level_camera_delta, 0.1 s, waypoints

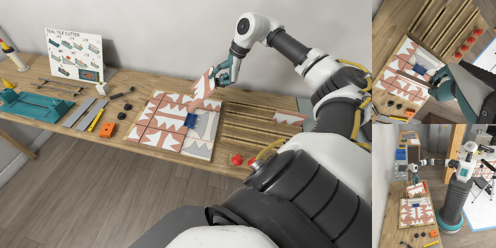R 106 411 574, -78 61 18, 57 79 -23, 5, tips 15 35 125, 25 54 125, 7 56 125, -10 43 56, -22 42 50. Base. Head -40 50. Camera 706, 0 77 64, 100 0 0

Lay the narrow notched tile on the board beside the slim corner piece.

R495569507506507505495t506528488i497487494m499489495r500500500l501500501 B500500500 E503498
